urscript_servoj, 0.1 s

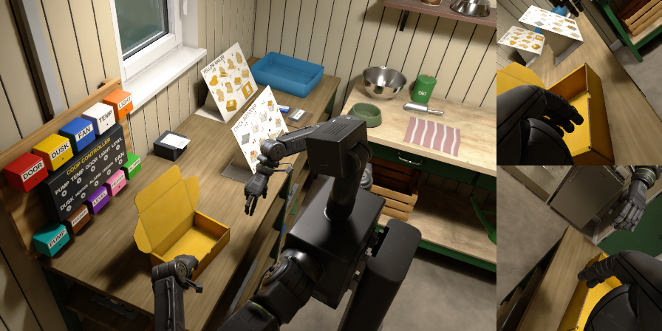R joints 88 69 -92 130 107 -55 -36, 363 -147 197, 0 0 -100, 0 100 0, 81, tips 13 -11 103, 20 89 104, 5 90 105, -9 34 56, -18 32 51. L joints 32 79 -43 130 97 -50 -31, 378 202 161, 4 -10 -99, -34 93 -11, 54, tips 13 -9 105, 17 -76 106, 3 -76 106, -10 -77 102, -26 -94 82. Torso joints 796. Base. Camera -106 751 1210, 38 -67 -64, -84 -54 6
servoj([1.5351, 1.2051, -1.6136, 2.2696, 1.8712, -0.9669, -0.6208]) # right
rq_move(0) # right
set_thumb([0.013, -0.011, 0.103]) # right
set_index([0.020, 0.089, 0.104]) # right
set_middle([0.005, 0.090, 0.105]) # right
set_ring([-0.009, 0.034, 0.056]) # right
set_little([-0.018, 0.032, 0.051]) # right
servoj([0.5603, 1.3761, -0.7419, 2.2737, 1.6871, -0.8647, -0.5333]) # left
rq_move(83) # left
set_thumb([0.013, -0.009, 0.105]) # left
set_index([0.017, -0.076, 0.106]) # left
set_middle([0.003, -0.076, 0.106]) # left
set_ring([-0.010, -0.077, 0.102]) # left
set_little([-0.026, -0.094, 0.082]) # left
set_torso([0.796])
set_base([0.000, 0.000, 0.0000])

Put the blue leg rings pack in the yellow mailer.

servoj([1.5347, 1.2047, -1.6136, 2.2685, 1.8718, -0.9667, -0.6222]) # right
servoj([0.5607, 1.3749, -0.7421, 2.2727, 1.6860, -0.8660, -0.5329]) # left
set_base([0.002, -0.031, 0.0125])
